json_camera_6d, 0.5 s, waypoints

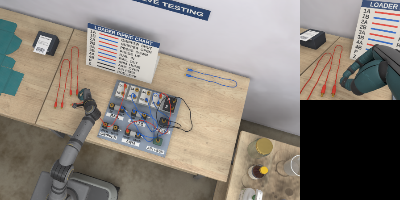R -383 -28 1855, -65 4 76, 28 -91 30, 0, tips 13 33 103, 14 44 103, 5 36 59. Base. Camera 1957, 2 -29 -96
{"arm": {"position": [-0.383, -0.028, 1.855], "rotation": [-0.704, -0.405, -0.584, 0.280, -0.913, 0.295], "gripper": 0.000, "thumb": [0.013, 0.033, 0.103], "index": [0.014, 0.044, 0.103], "middle": [0.005, 0.036, 0.059]}, "base": [0.000, 0.000, 0.000]}

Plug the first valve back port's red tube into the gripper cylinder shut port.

{"arm": {"position": [-0.384, -0.004, 1.965], "rotation": [-0.612, -0.127, -0.780, -0.162, -0.946, 0.282], "gripper": 0.005, "thumb": [0.013, 0.026, 0.105], "index": [0.013, 0.053, 0.106], "middle": [0.005, 0.035, 0.062]}, "base": [0.000, 0.000, 0.000]}
